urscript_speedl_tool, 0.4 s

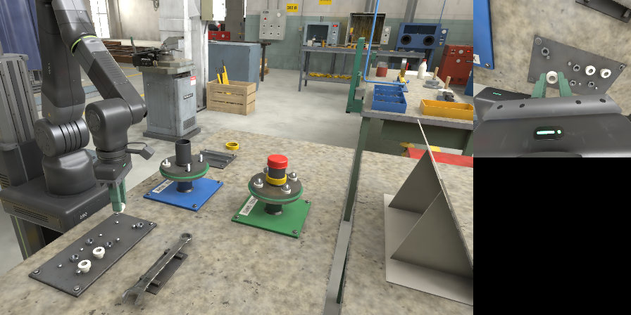R -283 433 686, 0 100 0, -2 0 -100, 23. Base. Camera 523, 1 40 92, 100 -3 0

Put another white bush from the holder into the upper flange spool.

speedl(in_tool([0.138, -0.149, -0.136, -0.01, 0.00, 0.00]), a=5)
rq_move(255)
set_base([0.000, 0.000, 0.000])
